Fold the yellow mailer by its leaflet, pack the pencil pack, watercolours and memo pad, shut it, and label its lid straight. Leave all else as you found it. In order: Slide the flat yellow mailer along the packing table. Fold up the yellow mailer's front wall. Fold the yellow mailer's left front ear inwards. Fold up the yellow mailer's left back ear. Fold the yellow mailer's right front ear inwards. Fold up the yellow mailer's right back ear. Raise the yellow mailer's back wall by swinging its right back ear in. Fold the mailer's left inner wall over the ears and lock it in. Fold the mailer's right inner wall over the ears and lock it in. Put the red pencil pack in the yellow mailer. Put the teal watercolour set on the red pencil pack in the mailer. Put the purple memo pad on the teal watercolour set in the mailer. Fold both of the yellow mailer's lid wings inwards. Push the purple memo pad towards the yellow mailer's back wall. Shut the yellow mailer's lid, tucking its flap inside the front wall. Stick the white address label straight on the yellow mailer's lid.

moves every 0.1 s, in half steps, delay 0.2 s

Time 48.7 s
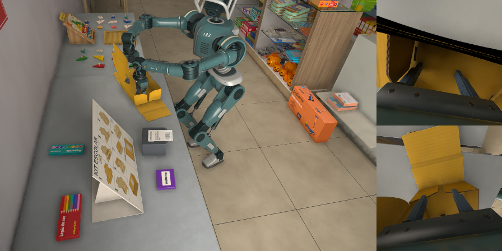C541 R427725627499600499585501552059e443673702 L447744589499600500448500585079e514677558

R499538503503500498500 L501486497502498499460
R499538503 L502444499502500499460
L501406497500502500460
L514406485500502500460e520448479
L529420467500502500460e534452467
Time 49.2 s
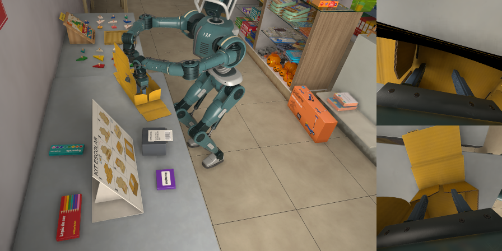C541 R427725627499600498585502552058e443673702 L448738589500600500448500585061e515675557

L543450443500500500460e551470452
L551480424501500497467e561490446
L556506412501500497500e567504445
L555518408e576506447
L554530409
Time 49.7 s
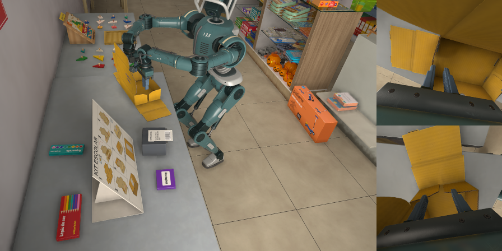C541 R427725627498600498585502552058e443673702 L458721578499600500449500586016e526665547

L549538409
L547544410
L547548413
L541558423
L531566438e539520487
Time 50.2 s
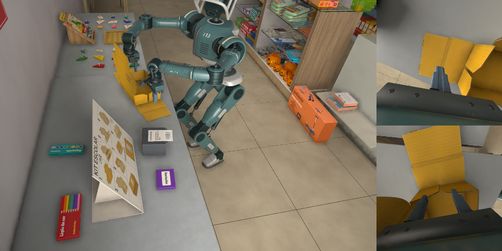C541 R427725627498600498585502552058e443674702 L473728554500600500449500586000e545669536

L517562462e518516494
L506550483
L501538495
L498526497
hold
